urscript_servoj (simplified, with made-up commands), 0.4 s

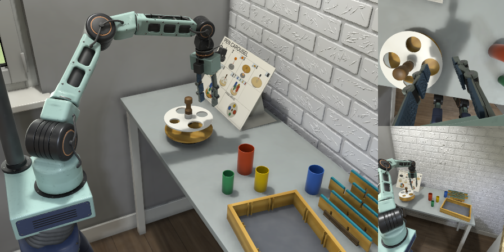R joints -51 52 -60 70 45 75 148, 616 210 212, 10 2 -99, 45 -89 3, 50. Torso joints 432. Base. Camera -19 -1025 958, 35 77 -53, 91 -41 0
servoj([-0.8921, 0.9070, -1.0496, 1.2301, 0.7933, 1.3074, 2.5832])
rq_move(163)
set_torso([0.432])
set_base([0.000, 0.000, 0.0000])

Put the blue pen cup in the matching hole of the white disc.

servoj([-0.7984, 0.8920, -1.0664, 1.3465, 0.8518, 1.1378, 2.5380])
rq_move(152)
